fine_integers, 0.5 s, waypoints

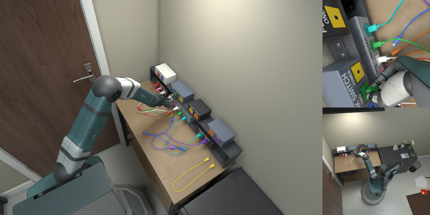R 297 -645 158, 45 -89 -5, -14 -1 -99, 0, tips 15 38 123, 17 59 126, 7 45 62. Base. Camera -330 -141 977, 54 -36 -76, -52 -85 3
29662,-64480,15827,-6223,20330,-19890,0,1503,3774,12348,1650,5908,12569,665,4544,6243,0,0,0

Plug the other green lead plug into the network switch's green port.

29694,-64625,16027,-6201,20236,-19989,0,1777,6049,11391,2086,3345,11355,662,4549,6243,5,0,-7
